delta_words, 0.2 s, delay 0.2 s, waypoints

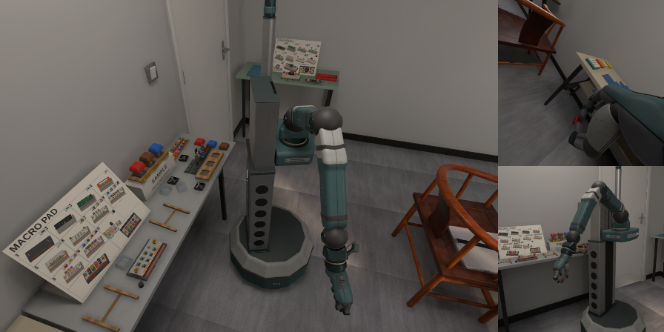R 293 888 343, -2 100 -2, 12 -2 -99, 3, tips 19 33 107, 19 58 108, 6 45 63. Base. Camera 1691, 0 65 76, 100 -1 0

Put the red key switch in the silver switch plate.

R right 0 tipaway 0 close 3t501510495i501492496m500500500 B500500424
